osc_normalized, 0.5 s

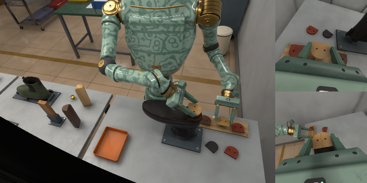R 454 213 270, 7 79 -60, 100 -7 1, 62. L 356 386 70, 83 -9 -55, -11 -99 -1, 62. Base. Camera 930 153 887, -63 -24 -74, -24 97 -11

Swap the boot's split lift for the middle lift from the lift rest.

[-0.036, -0.294, 0.270, 0.000, 0.000, 0.000, 0.07, 0.116, -0.047, 0.424, -0.003, -0.002, -0.510, 0.07, 0.000, 0.000, 0.000]
